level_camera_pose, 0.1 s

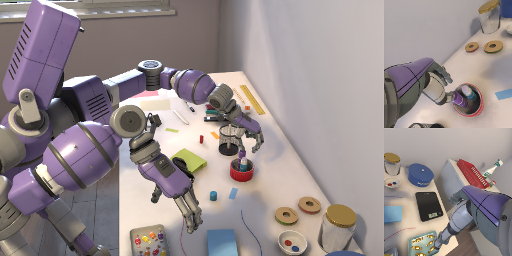R -37 600 610, 0 100 0, 81 0 -58, 96, tips 15 -12 123, 21 106 124, 4 106 125, -13 107 122. L 201 801 1124, 1 100 -2, -99 1 10, 24, tips 16 -30 123, 24 -68 125, 6 -69 125, -10 -40 66. Camera 913, 0 54 84, 100 0 0
R491650402500600500581500442096t500500500i500500500m500500500r500500500 L550700531501600498401501510024t500500500i500500500m500500500r500500500

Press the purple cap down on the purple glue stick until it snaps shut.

R492650403500600500581500442096 L550704532501600500401501510034t498511503r500499499
